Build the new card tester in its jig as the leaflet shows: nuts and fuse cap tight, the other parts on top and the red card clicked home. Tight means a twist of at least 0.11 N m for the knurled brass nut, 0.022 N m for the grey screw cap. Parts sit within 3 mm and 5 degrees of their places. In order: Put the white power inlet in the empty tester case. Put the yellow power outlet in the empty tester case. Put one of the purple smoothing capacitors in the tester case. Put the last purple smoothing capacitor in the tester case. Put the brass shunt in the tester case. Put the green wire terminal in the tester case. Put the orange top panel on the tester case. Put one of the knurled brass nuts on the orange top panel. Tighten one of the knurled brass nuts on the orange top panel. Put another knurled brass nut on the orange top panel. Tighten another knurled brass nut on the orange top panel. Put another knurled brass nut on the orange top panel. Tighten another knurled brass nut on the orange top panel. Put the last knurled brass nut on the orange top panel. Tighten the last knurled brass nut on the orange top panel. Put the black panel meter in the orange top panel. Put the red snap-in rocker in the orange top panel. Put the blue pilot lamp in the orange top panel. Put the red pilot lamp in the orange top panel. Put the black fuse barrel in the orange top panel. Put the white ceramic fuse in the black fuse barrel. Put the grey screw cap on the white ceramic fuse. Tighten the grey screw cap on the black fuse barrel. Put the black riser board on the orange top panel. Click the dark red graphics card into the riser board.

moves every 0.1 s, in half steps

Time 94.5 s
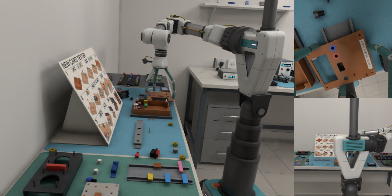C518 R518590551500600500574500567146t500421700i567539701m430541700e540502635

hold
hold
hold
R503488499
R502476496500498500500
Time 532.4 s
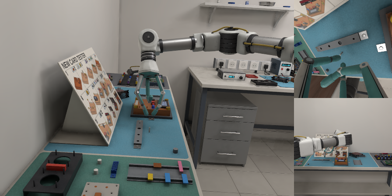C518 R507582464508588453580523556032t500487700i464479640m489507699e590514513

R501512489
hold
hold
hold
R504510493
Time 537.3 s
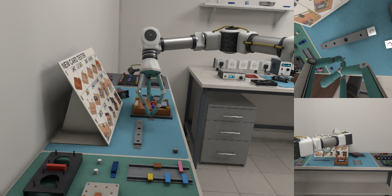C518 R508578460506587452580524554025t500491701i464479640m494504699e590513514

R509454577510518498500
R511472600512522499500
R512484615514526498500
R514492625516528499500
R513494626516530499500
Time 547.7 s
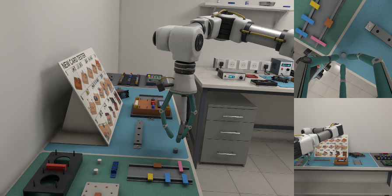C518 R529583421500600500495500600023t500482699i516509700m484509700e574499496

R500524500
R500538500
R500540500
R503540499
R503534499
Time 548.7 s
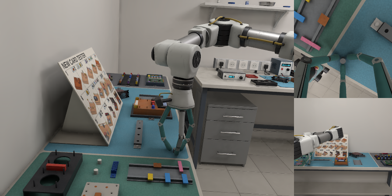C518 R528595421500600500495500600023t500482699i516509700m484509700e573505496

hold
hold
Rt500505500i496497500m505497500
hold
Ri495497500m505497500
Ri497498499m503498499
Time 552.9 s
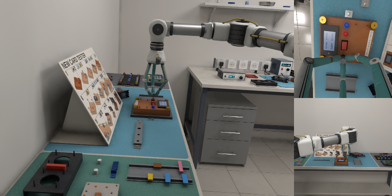C518 R511580519500600502409499541011t500488699i511506699m490506699e601506520

hold
hold
hold
R502500496
R502502496
R501504498
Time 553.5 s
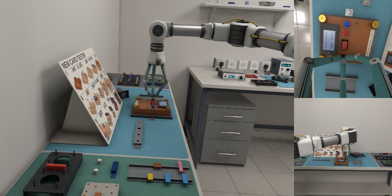C518 R511581519500600503409499541011t500488699i511506699m490506699e601506520

R501504498
R501502498
R501500498
R501500498
R502502496
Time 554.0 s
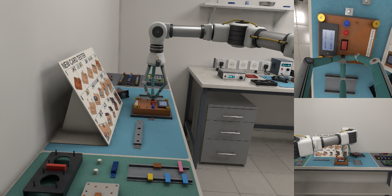C518 R511582520500600503409499541011t500488699i511506699m490506699e601507520

hold
R504502497
R504502497
R504504497
hold
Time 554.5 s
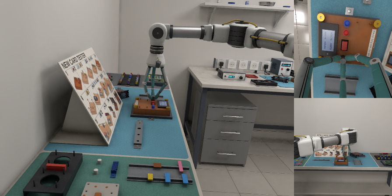C518 R511583520500600503409498541011t500488699i511506699m490506699e601507520

hold
hold
R502498496500524500500t500509497i488494496m512492496
R502498496501552503500t500510496i487493495m513492495
R502498496501588503500
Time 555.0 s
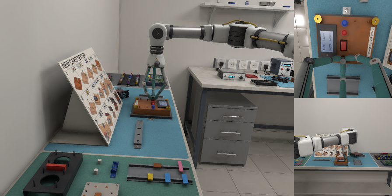C518 R511583519500600503414498551010t500489699i510506699m490506699e601507520

R502498496500612504500
R501496498500628504500
R501496498500634504500i488492495
R501496498500636504500e495498497
R502498496500636504500
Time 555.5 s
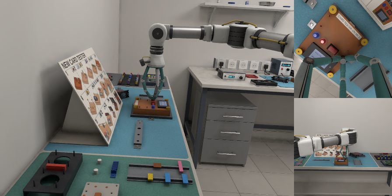C518 R511584520500600503477497597010t500489698i510506699m490506699e601507520

R502496496499636506500
R502496496499634506500
R501496498500636504500
R501496498500636504500e493494496
R501496498500636504500
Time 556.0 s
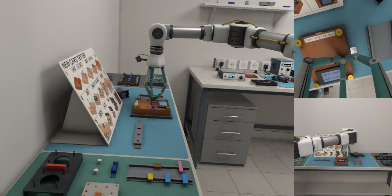C518 R511584519500600503577498564010t500489698i510506699m490505699e601507520

R501496498502636505500
R504496497500636504500
R504496497500636504500
R504496497500636504500
R502496496500636504500
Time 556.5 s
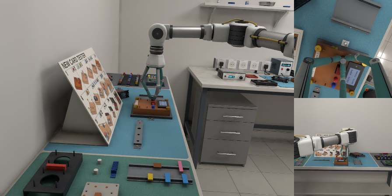C518 R511584520500600503595501470010t500489698i510506699m490505699e601506520

R502496496500636504500
R502496496500636504500e495498497
R502496496500636504500
R502496496500636504500
R504496497500636504500
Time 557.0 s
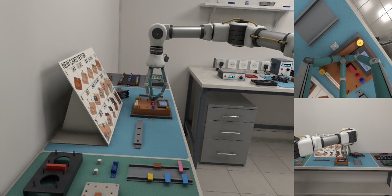C518 R511584519500600503535503406010t500489698i511506699m490505699e601506520

R504496497500636504500
R504496497500636504500
R502496496500636504500e495496497
R502496496500636504500
R502496496500632504500
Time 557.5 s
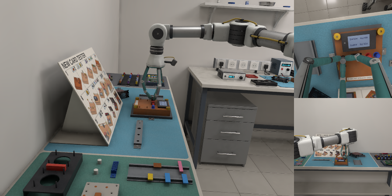C518 R511584520499600503440502420010t500489698i510506699m490505699e601505520

R502496496500616504500
R502496496499592502500
R502496496499558502500
Ri486494495m513494495
hold
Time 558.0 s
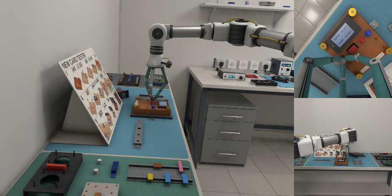C518 R511584520500600503402500480010t500489698i510506699m490505699e601505520

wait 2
Rt500505499i494496498m506496498
Rt500501500i501500500m500499500
Rt500499500m499500500
Rt500499500i501501500m499501500
Rt500498500i502501500m499501500
Rt500498500i502502500m498502500
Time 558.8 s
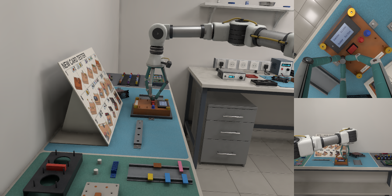C518 R511584519499600503402500480015t500486699i512507699m488507699e601505520

Rt500497500i502501500
Rt500498500i502501500m497502500
Rt500498500i502501500
Ri502501500
R503494499498500499500m499500500
R503492499496500500500
R502490501494488499500t500499500
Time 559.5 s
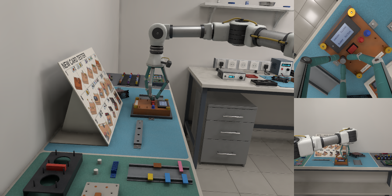C518 R511583519500600502402500480022t500483699i515509699m485509700e601505520

R503492499496466500500
R503494499498434499500
R502496496500404500500
R501496498500382500500e493500496
R501498498500374500500
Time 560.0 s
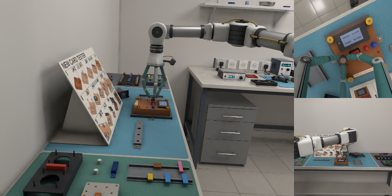C518 R511583519500600500424500435023t500482699i515509699m485509700e601506520

R501498498500370500500
R502498496500370500500
R502496496500370500500
R502496496500370500500
R504496497502370501500
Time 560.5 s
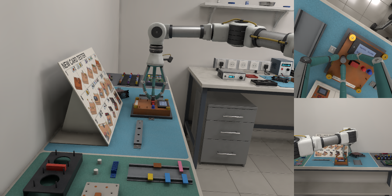C518 R511583520500600500509500400023t500482699i515509699m485509700e601506519

R504498497500368500500
R502496496500368500500
R502496496500370500500e496502498
R501496498499370502500
R501496498499370502500
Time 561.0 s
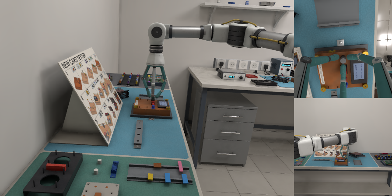C518 R511583519501600500582500443023t500482699i515509699m485509700e601506519

R503498499500370500500
R502498496500370500500
R502496496500370500500
R502496496500368500500e501500498
R504498497500368500500
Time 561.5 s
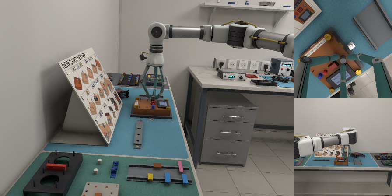C518 R511583520500600500590500543023t500482699i515509699m485509700e601507520

R502498496499370502500
R502496496499370502500
R503496499500370500500
R503496499500380500500
R502498496500398500500
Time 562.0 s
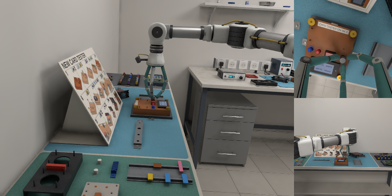C518 R511583520500600500517500599023t500482699i515509699m485509700e601508520

R500498496500428500500
R502500496500460500500
hold
hold
hold
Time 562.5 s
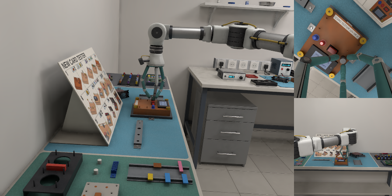C518 R511583519500600500484500599023t500482699i515509699m485509700e601508520

Rt500501500i499499500m502498500
Rt500504500i497497500m504497500
Rm504497500
Rt500504500i496498500m504498500
Rt500504501i496498501m504498500
Rm501500500
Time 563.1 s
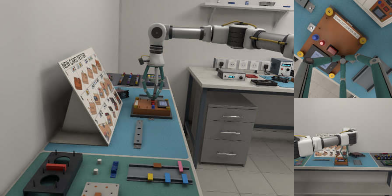C518 R511583519500600500484500599013t500487700i511506700m489507700e601508520

Rt500501500i499499499m503499499
Rt500506497i491495496m510494496
Rt500510495i486492493m516491493
Rt500510496m515491494
hold
Rm514490494
hold
R502498496
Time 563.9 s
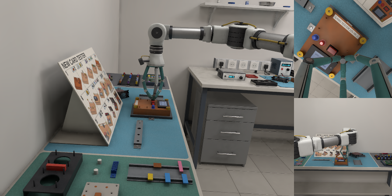C518 R511583520500600500485500599010t500488699i510505699m490506699e601508520

R502500496502504501500
R502500496502524501500
R502500496500548500500e501498498
R501498498500582500500t500510497i487492495m514489494
R501498498500608500500
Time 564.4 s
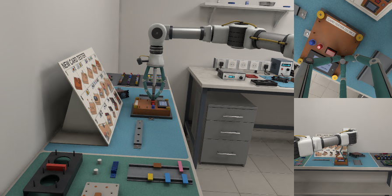C518 R511584520500600500508500600010t500488699i509506699m490506699e601508520

R502498496500624500500t500512496i485491494m516488493
R502500496500628500500t500511496i487492495m515490494
R502500496500630500500t500512496i486491494m517489493
R502498496502630501500t500514495i484489493m519487492
R502498496502630501500i482488492m520486491e498498499
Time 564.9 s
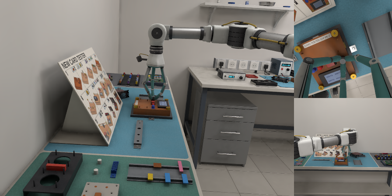C518 R511584520500600500585500553009t500488698i509506699m490506699e601508520

R502498496502630501500
R501498498500632500500
R501500498500632500500
R501500498500630500500
R501500498500630500500e495498497
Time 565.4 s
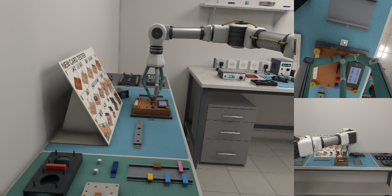C518 R511584519500600500595500469009t500488698i509505699m491506699e601507520

R501500498500630500500
R501500498500632500500
R501500498500630500500
R503500499500630500500
R503500499500630500500
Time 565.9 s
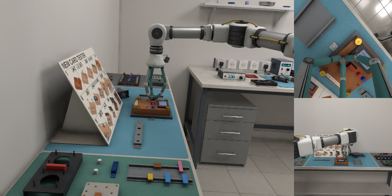C518 R511584519500600500520500402009t500488698i509505699m491506699e601507520

R503500499501632498500
R503500499501632498500t500515494i483488492m518486491e493498496
R503500499501632498500
R503500499500630500500
R505500498500628500500t500515495i481491492m516484492
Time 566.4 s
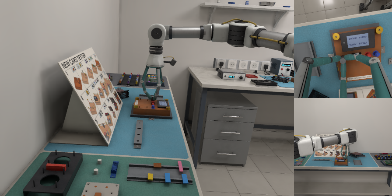C518 R511584520500600500430500428009t500488698i512503699m492506698e600506519

R504500497500612500500i478493491m515485492
R504500497500590500500
R502498496500554500500t500513496i480499493m511482493
R504498497500526500500t500514495i477499493m513479492
Ri477500493m512478492
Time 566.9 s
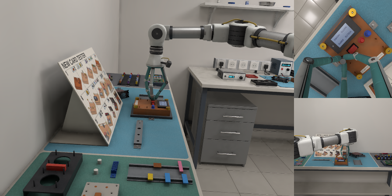C518 R511584520500600500402500479009t500489698i511501698m493508699e601506520

hold
Ri477500492m513478491
hold
Rt500510496i485497495m512488494
Rt500503499i496499499m504496499
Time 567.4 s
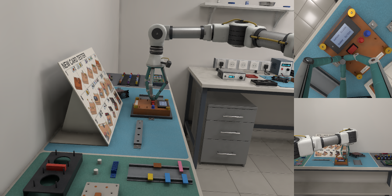C518 R511584519500600500402500480009t500489698i510502698m491506699e601506520

Rt500499500i501499500m501501500
Rt500498500i501500500m499501500
Rt500498500i501501500
Rt500498500i502502500m498500500
Rt500498500i502502500m497501500
Rt500499500m498501500
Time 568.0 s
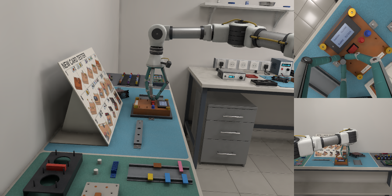C518 R511584520500600500402500480017t500485698i514504699m487509699e601506520

Rt500499501i502503500m497501500
Rt500498501i502504500m497500500
Rt500498501i501504501
R502490496
R502484496500494500500t500499500
R501484498500472500500t500499500e497492496
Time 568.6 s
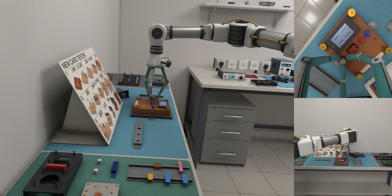C518 R511583520500600500402500479023t500483699i516509700m485509700e601506520

R503490499500442500500
R501494498502406501500
R502496496500380500500
R502498496500366500500
R504498497500360500500
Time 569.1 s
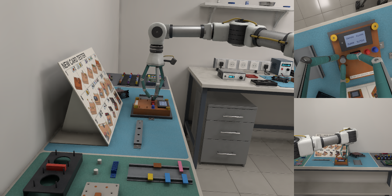C518 R511583520500600500436500423023t500482699i516509700m485509700e601505519

R502498496500360500500
R504496497500360500500
R502496496500360500500e495500497
R501496498500358500500
R501496498500358500500
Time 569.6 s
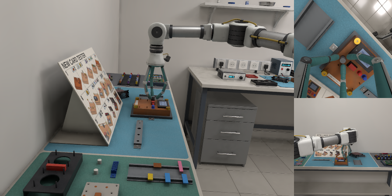C518 R511583520501600500533500406023t500482699i516509700m485509700e601506519

R504498497500360500500
R504498497499360502500
R504498497499360502500
R502496496499360502500
R502496496502360501500
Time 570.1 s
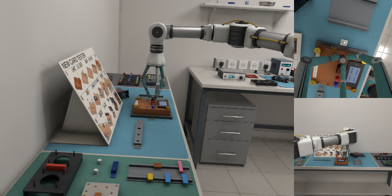C518 R511583520500600500598500481023t500482699i516509700m485509700e601507520

R501496498502360501500e496498498
R503498499500358500500
R501496498500358500500
R502496496500360500500
R502496496500360500500
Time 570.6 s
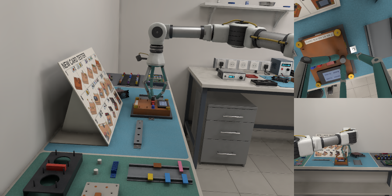C518 R511583520500600500566500575023t500482699i516509700m485509700e601507520

R504496497500364500500
R502498496500380500500
R501498498500404500500
R501500498500442500500
R501500498500472500500
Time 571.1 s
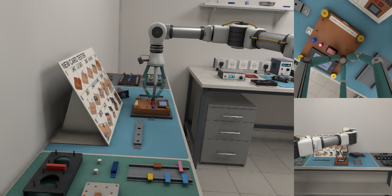C518 R511583520500600500491500600023t500482699i516509700m485509700e601508520

hold
R502498496
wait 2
Ri499500500m500499500
Rt500504500i495498500m504497500
hold
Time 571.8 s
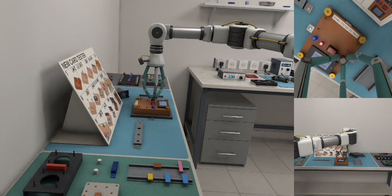C518 R511583520500600500487500599018t500484699i513508700m486508700e601508520

Rt500504500i495497500m504498500
Rt500504500i497498500m504498500
Rt500500501i498499499m501499499
Rt500504498i492495496m507496497
Rt500509496i487492494m512493495
Rt500511496i485491494m515492494
hold
Rt500509497
Rm513492495
R502498496
R502500496500514500500
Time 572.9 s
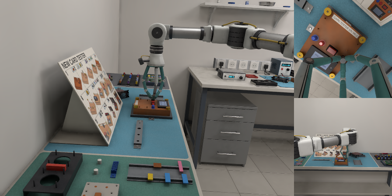C518 R511583520500600500487500599010t500488699i510506699m490506699e601508520

R502500496500538500500
R502500496500570500500e501498498
R502498496500600500500
R502498496500618500500
R502498496500628500500i483495494m510488495
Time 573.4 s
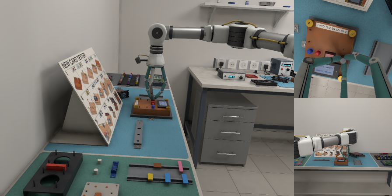C518 R511584520500600500538500592010t500488698i512503699m493508699e601508520

R501498498502630501500
R503498499502630501500i480499493m509486494
R504498497500630500500t500510497i481501494m509484494e498500499
R504498497500632500500i481503495m509482494
R502498496500632500500i481503494m509481493
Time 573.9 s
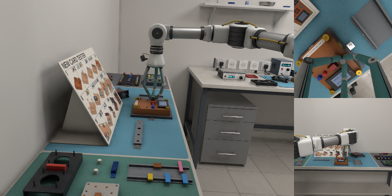C518 R511584520500600500598500522009t500488698i510501698m493508699e601507520

R502498496500632500500t500511496i480504494m509481493
R502498496500630500500i480503494m510481493
R502498496500630500500t500512496i479502494m513480492e495496497
R502498496500630500500t500513495i478500492m517479490
R500498496500632500500i479500493m517480490
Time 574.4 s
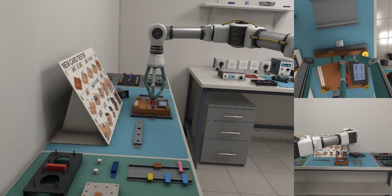C518 R511584520500600500573500432009t500489698i508503698m489506699e601507520

R499498497500632500500m517480490
R501498498500632500500i479500493
R501498498500630500500
R501498498500630500500
R501498498500632500500
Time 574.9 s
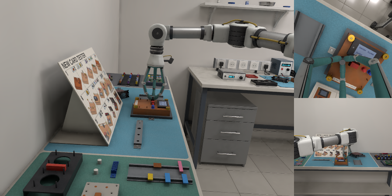C518 R511584519500600499486499401009t500489698i507504698m488505699e601507520

R501498498501632498500e496494495
R501498498501632498500
R500498500501630498500
R503500499500618500500t500512496i481498493m521484489
R503500499500600500500
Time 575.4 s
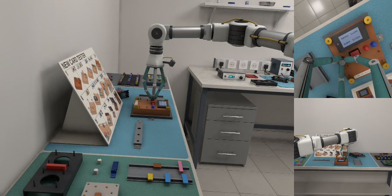C518 R511584519500600500415500447009t500489698i506506698m486503699e601505519

R504500500500570500500t500511496i482496493m522486489
R503498499500538500500
Ri483495494m523487490
hold
hold
